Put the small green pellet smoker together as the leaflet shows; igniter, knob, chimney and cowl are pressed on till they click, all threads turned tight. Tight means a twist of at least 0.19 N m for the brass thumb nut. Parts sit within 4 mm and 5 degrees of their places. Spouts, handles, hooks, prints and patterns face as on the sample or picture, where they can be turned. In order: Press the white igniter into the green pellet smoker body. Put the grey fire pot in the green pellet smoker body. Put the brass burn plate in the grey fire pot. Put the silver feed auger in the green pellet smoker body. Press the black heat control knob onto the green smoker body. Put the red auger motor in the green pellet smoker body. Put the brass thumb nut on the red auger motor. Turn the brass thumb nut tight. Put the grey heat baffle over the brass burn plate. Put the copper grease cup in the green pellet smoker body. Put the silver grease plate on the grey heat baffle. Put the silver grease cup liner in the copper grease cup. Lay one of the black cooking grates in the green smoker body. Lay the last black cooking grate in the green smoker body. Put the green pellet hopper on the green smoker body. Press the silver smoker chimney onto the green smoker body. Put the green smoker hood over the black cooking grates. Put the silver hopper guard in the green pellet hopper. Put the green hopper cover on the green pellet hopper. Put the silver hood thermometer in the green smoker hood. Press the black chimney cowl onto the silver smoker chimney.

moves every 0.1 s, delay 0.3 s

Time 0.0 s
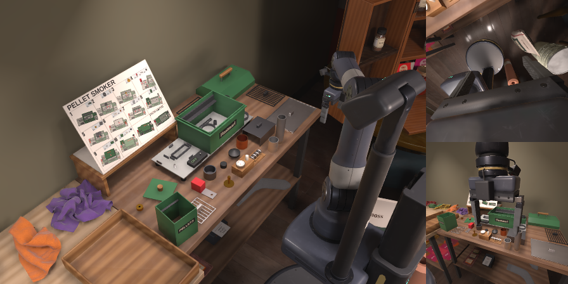C542 R608749559500600499570501571110e601669477

hold
B505500500
B518500500
B533500500
B545500500
B550500500
B548500500
B539500500
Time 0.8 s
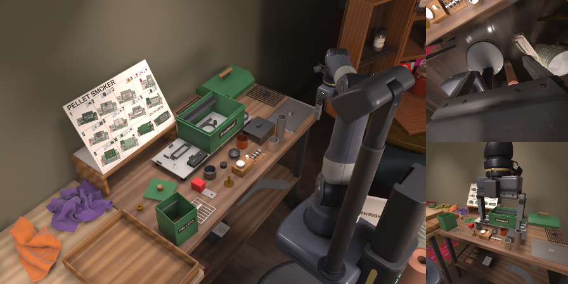C542 R599749568499600499570501571110e592669487

B525500500
hold
hold
hold
hold
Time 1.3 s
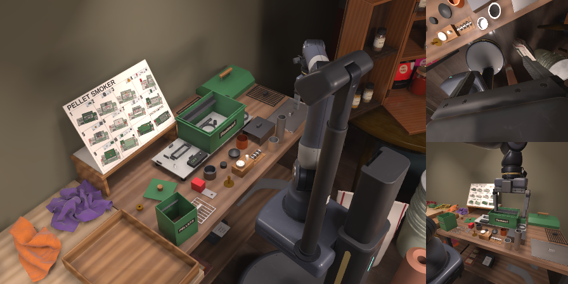C542 R586750580500600499570501571110e579669499

hold
hold
hold
R493506498500505500500
R484513496500512500460
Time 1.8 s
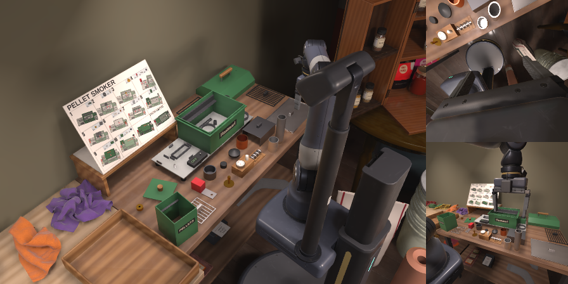C542 R587749580500600499570501571110e579669498

R474523494500519500460
R466532492500525500460
R462537491500527500460
R463538491501527500460
R463538491501528501460
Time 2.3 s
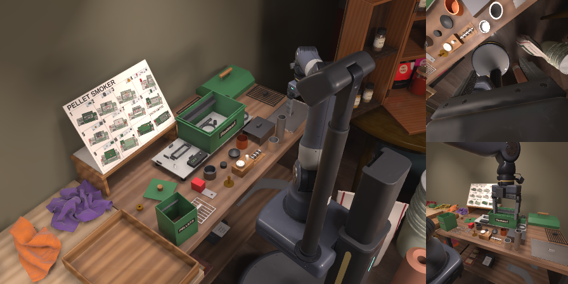C542 R576759577500600499587500550088e578669499

R462537490500528501460
R462538490500528501464
R462538491500528501500
R462538491500528501500
R463537491500528500500
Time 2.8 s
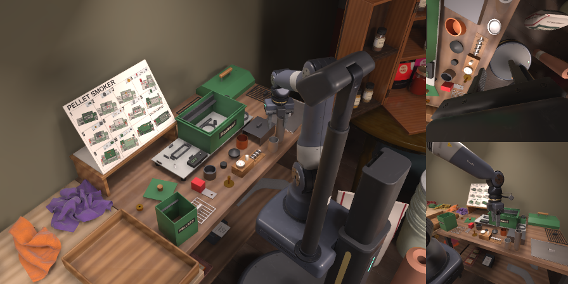C542 R555780572501600499600499500043e574670507

R462538491500528500500
R464536491500527501500
R472528493500521501500
R482519496500514501500
R492509498
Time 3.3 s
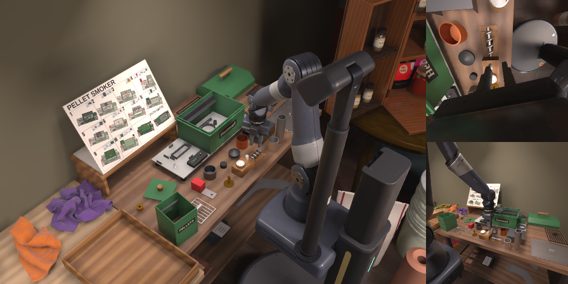C542 R535801567501600499586498450025e561676522

R498502500500502501500
hold
R501500500
hold
R501503499
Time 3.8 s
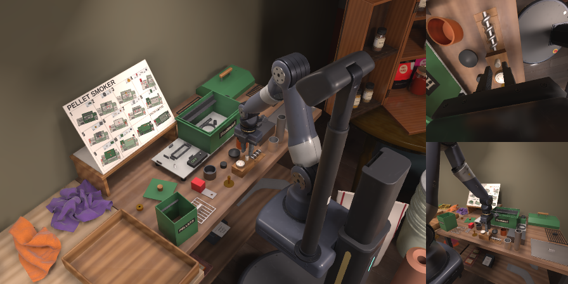C542 R530806566500600499579499439025e556678525

R502507499501500501500
R502512500
R501515500
R500514500
R500510500
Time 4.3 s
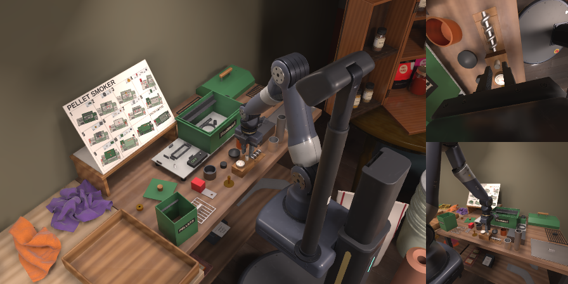C542 R531809566499600500579500439025e555679527

R500505500
hold
hold
R501499500500500500475
hold
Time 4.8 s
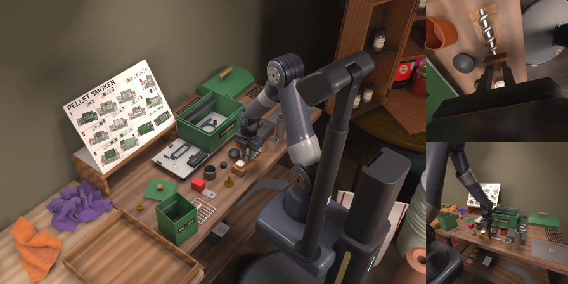C542 R530814566499600499579500439025e553681531

R501500500
hold
hold
hold
hold
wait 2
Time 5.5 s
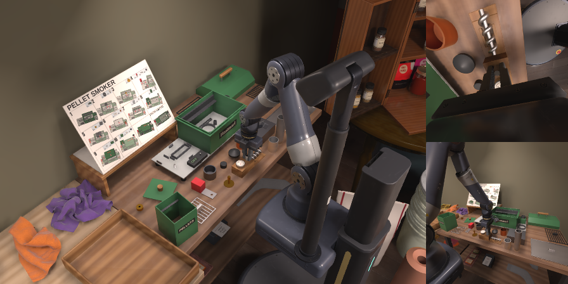C542 R531814566500600499579500439013e553681531

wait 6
R501499499
hold
hold
hold
R501494500
R500486500
R499471502
R497458506
R492454516
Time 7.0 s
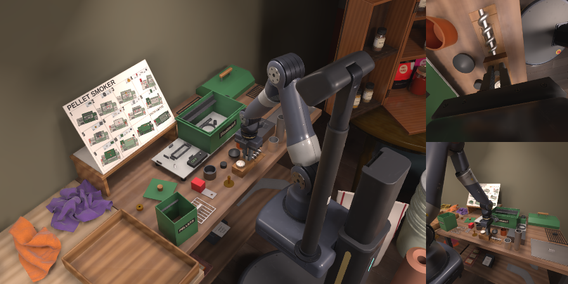C542 R531812566499600500579500439013e555680529

R487457525
R484461530
R482462532
R481464533
R481466535
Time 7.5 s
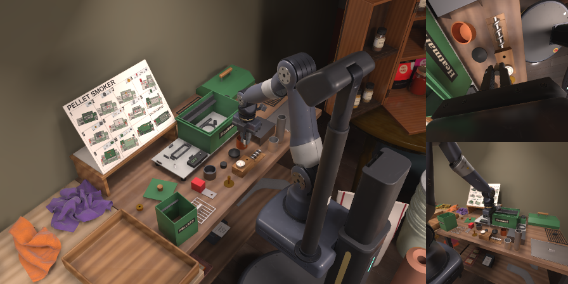C542 R526791574499600499579500439013e560675521

R480475538
R477483543
R475496545
R475506545
R477519541
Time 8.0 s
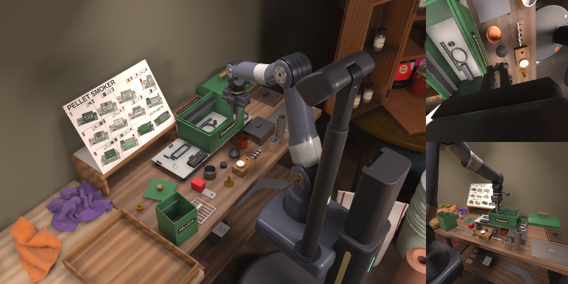C542 R515774594500600499579500439013e555681530

R480529537
R481535534
R482537533
R484540529
R487540524
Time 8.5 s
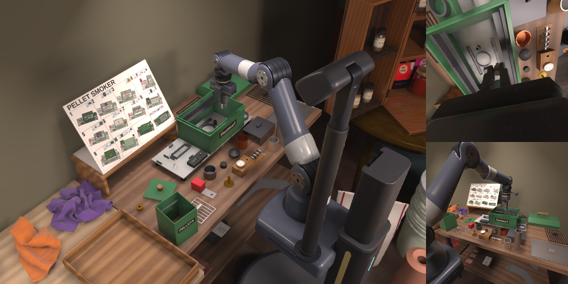C542 R503783617500600499579499439013e543699550

R492531514
R497520505
R500509500
hold
hold
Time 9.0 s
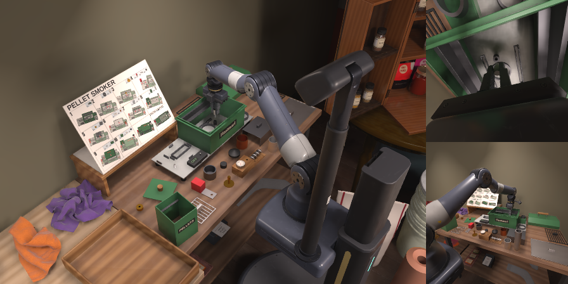C542 R496801629500600499579499439013e537716560

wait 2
R501502500
R501506499
R501508499
R500506499
R500503499
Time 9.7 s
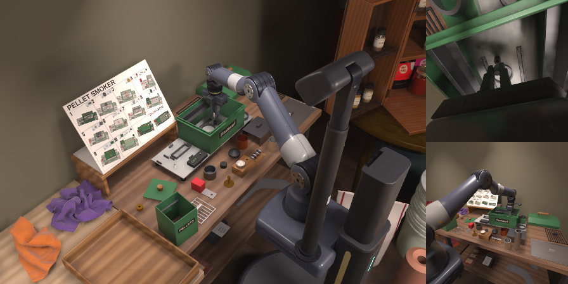C542 R496804629499600499579500439013e537717560

R500501499
R500501499500499500500
hold
R500499499
R500499499
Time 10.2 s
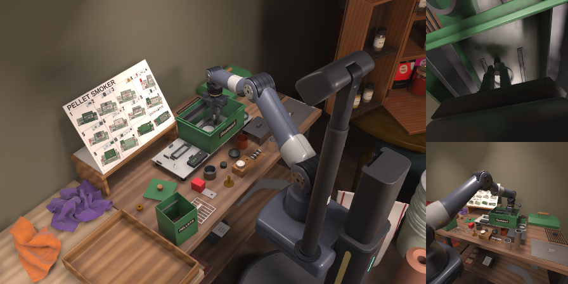C542 R496807629500600500579500439013e537718561

R500505499
R500511499
R500514499
R500514499
R500513499
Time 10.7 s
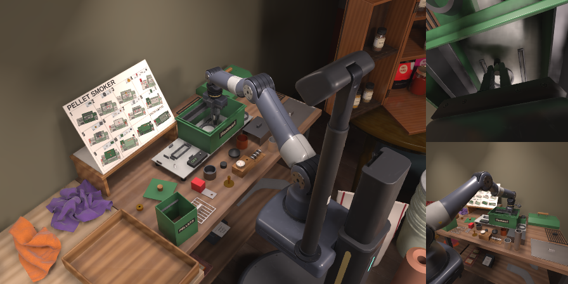C542 R496810629500600500580500440013e536719561

R500517499
R500519499
R500521499
R500522499
hold
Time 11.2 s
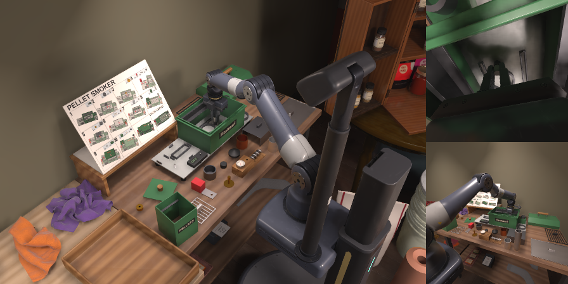C542 R496811629499600500580500440013e536721562

hold
hold
R500514499
R500508499
R500502499
R500498499
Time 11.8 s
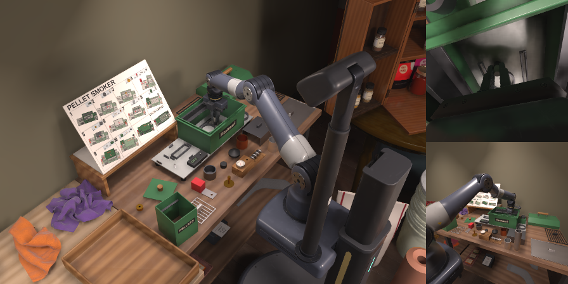C542 R496812629500600500580500440013e536721562

R500496499
hold
hold
R499496499500500500510
R499496499500500500509
R501498499
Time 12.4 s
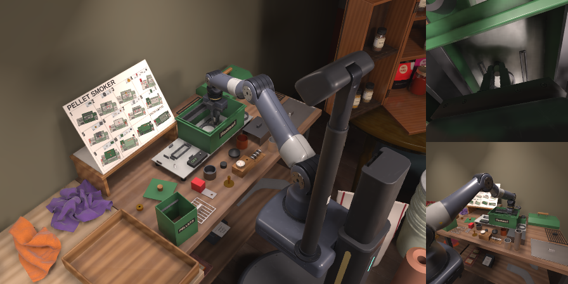C542 R496812629500600500580500440013e536720562

hold
hold
hold
R500492499
R500482499
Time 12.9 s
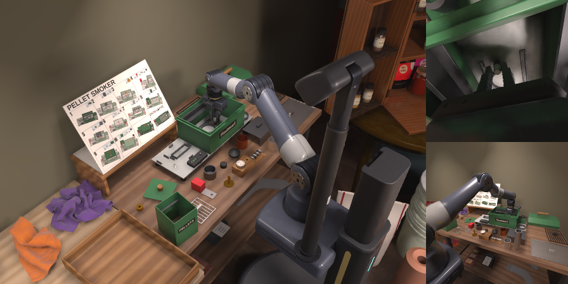C542 R496811629500600500580500440022e536720561

R501466497500501500500
R501454493500503500540
R500451483500507500540
R499455471500511500538
R498462461500514500500
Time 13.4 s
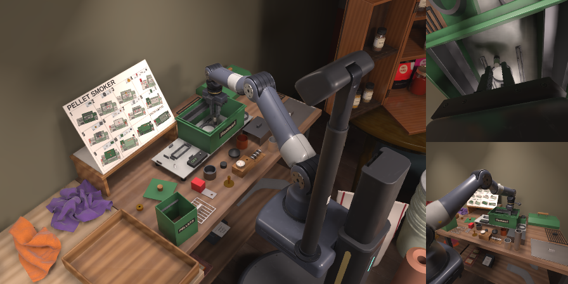C542 R496798628500600500579500438027e538714558

R498469455500517500500
R498481451500519500500
R497493448500520500500
R497498446499521500500
R498499446499521501500
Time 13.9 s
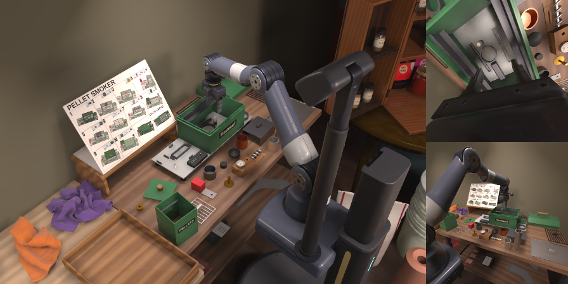C542 R494780607500600500558500419065e542693541

R498500446500520501500
R497500445500521500500
R497500446499521500500
R497502446499521500500
R498512450499520500500
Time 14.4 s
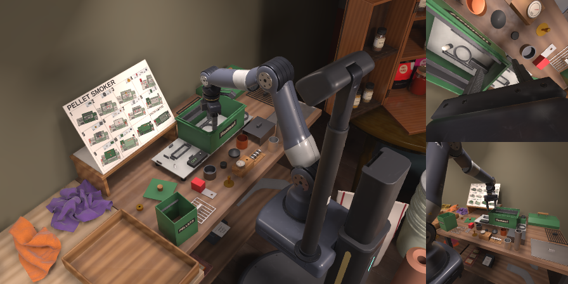C542 R492779577500600501523501403065e546681524

R498524456499517500500
R498537470500512500500
R499547483500507500500
R500552493
R500549499
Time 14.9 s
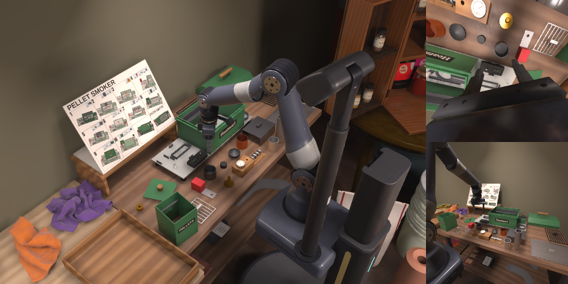C542 R490789553501600500490500401065e545678514

R500536500
R501521500500500501500
R501508500
R501502500
hold
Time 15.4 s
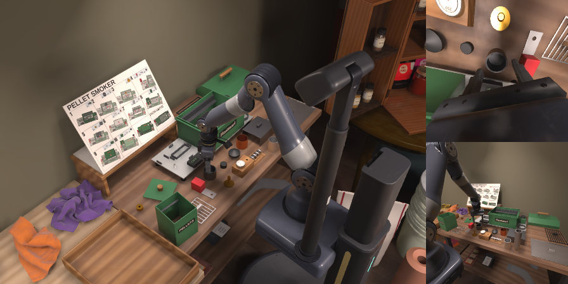C542 R490811551501600500487500401065e534686521

hold
R501503501
R502507501
R501511501
R501513500
R501512500
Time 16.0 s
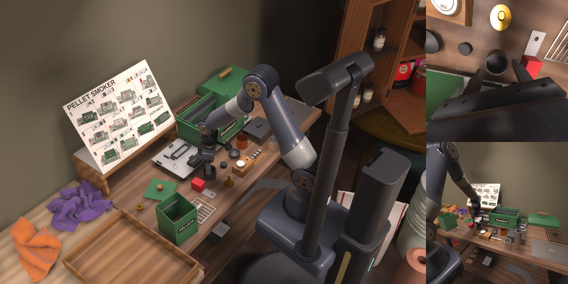C542 R490814551500600500487500401065e533687522

R501507500
R501503500
hold
hold
R501500500500500500460
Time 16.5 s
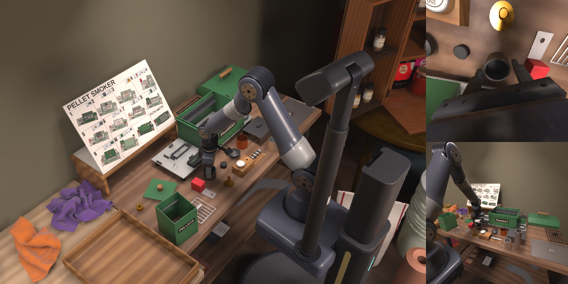C542 R490819551500600500487500401065e530690524

R501500500500500500460
R501499500500500500460
R500499500500500500490
R500499500500500500490
R501499500500500500490
hold
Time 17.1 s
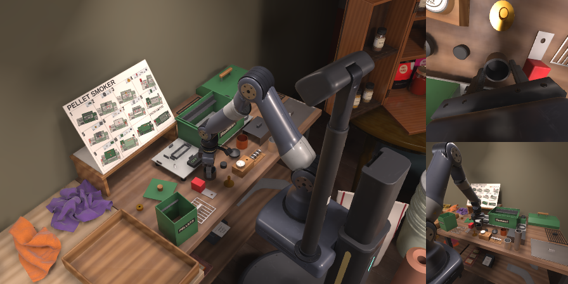C542 R491819551501600500487500401055e530690524

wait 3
R501493499
R501483499
R501468500
R501454500
R501447500
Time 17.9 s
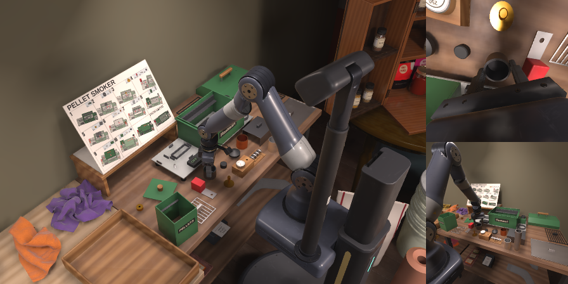C542 R490816551501600500487500401055e532688523

R501447501
R501449506
R501450513
R501456524
R500463535
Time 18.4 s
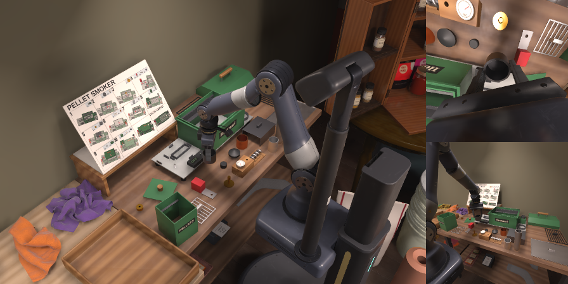C542 R490789552500600500487500401055e545678514

R499476544
R498488549
R498495552
R498500552
R499507550
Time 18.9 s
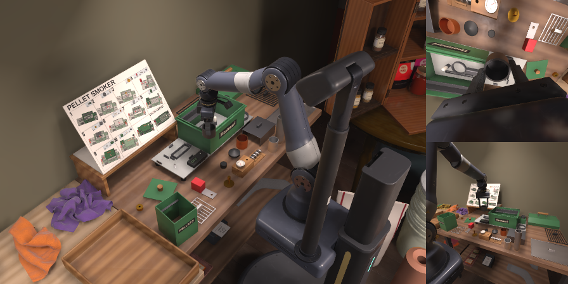C542 R490772572500600499487499401055e547679520

R499515548
R499524544
R498532540
R499536538
R499537537
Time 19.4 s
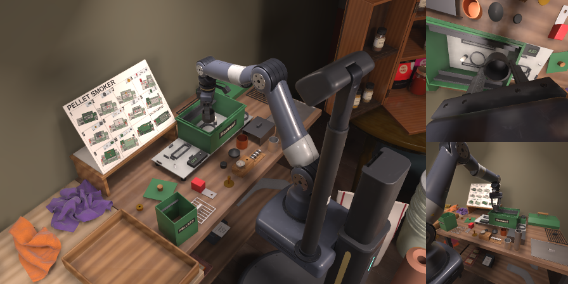C542 R489778599501600499487499401055e540691538

R499539532
R499540525
R500531514
R500519505
R500506500
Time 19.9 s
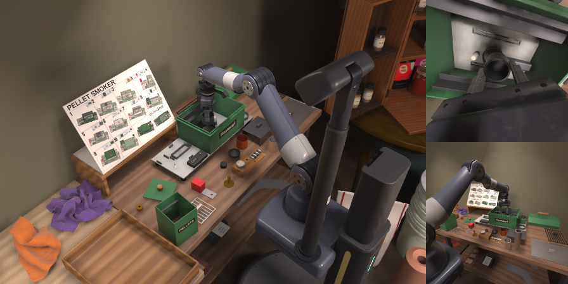C542 R488800617500600499487499401055e534710553

hold
R501499499
hold
hold
hold
R500501499
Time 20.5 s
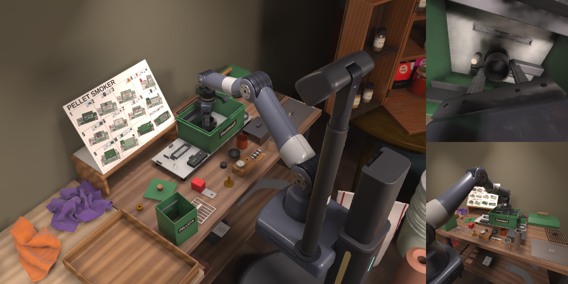C542 R488805619500600500487500401055e533713555

R500503498
R501505498
R501505499
R501506499
R501506499
R501505499
R501504500
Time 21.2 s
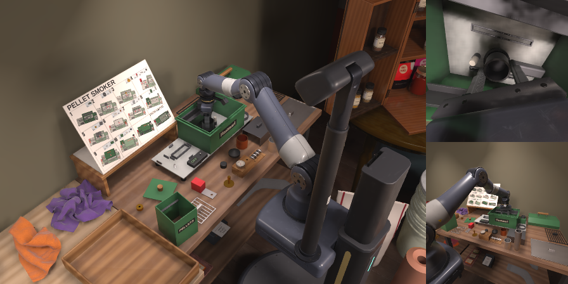C542 R488808618500600500487500401055e533714555

hold
hold
hold
R500500499500500499510
R500500499500500499508
